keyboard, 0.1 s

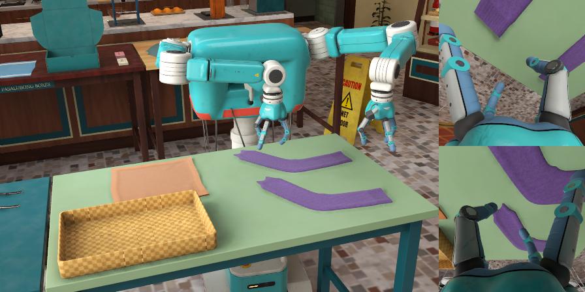R 145 602 1421, 0 100 0, 86 0 -51, 54, tips 0 -39 123, 96 0 109, 0 28 124, -96 0 109. L 449 586 1349, 0 100 1, -99 0 -16, 54, tips 0 39 124, 95 0 109, 0 -28 124, -95 0 109. Base. Camera 1487, -2 40 92, 100 4 0

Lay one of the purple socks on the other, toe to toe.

R> a2 f6 s8 e3 x16 thumb 0 3 0 L> a4 f12 s18 x17 thumb 0 -3 0
